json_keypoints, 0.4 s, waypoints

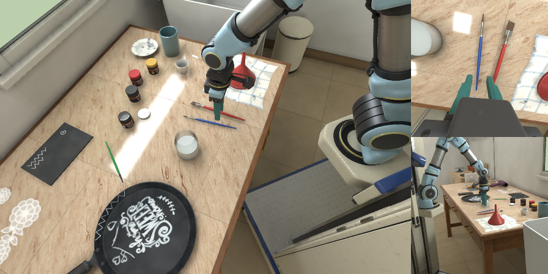R 465 -406 70, 0 0 -100, -63 -78 0, 29. Camera 652 12 683, -16 -49 -86, -93 37 -4
{"arm": {"points": [465.2, -406.2, 189.6, 480.1, -387.3, 69.5, 449.4, -425.2, 69.6]}}

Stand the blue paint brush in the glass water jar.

{"arm": {"points": [466.7, -406.2, 131.3, 480.1, -388.8, 11.3, 452.2, -423.3, 11.4]}}
